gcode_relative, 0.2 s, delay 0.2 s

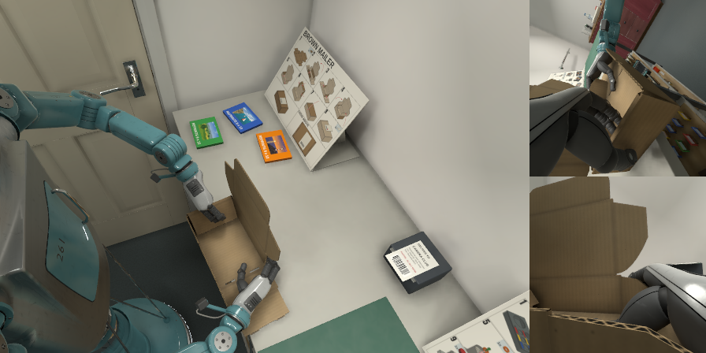R 493 -79 874, 31 81 -50, 88 -5 47, 53, tips 31 20 123, 21 90 125, 4 85 126. L 437 110 906, 38 -2 -93, -13 99 -7, 36, tips 15 -21 124, 22 -73 125, 4 -72 125. Base. Camera 355 -442 1781, 24 56 -79, 93 -37 2

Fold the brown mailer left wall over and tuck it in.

T1 G91 G1 X0.0 Y0.0 Z0.0 A0.0 B0.0 C0.0 S63.5
T2 G91 G1 X0.0 Y0.0 Z0.0 A0.0 B0.0 C0.0 S35.3
